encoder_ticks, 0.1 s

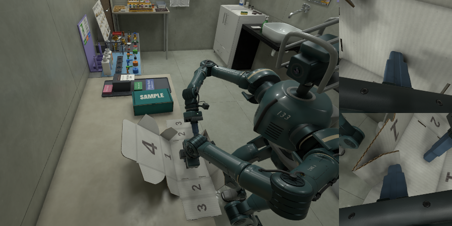R joints 83 55 -87 115 -64 53 -89, 399 -69 852, -5 72 -69, 68 53 50, 0. L joints 108 28 -116 98 -66 51 -121, 468 31 815, 3 -37 -93, 1 93 -37, 0. Torso joints 246. Base. Camera 637 527 1525, -13 -75 -65, -99 15 2
2998,2669,1057,3356,1321,2647,1037,0,3274,2365,732,3164,1295,2629,673,0,246,0,0,2048

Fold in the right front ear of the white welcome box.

3005,2752,1062,3365,1329,2647,1052,0,3263,2360,726,3161,1292,2624,672,0,246,0,0,2048
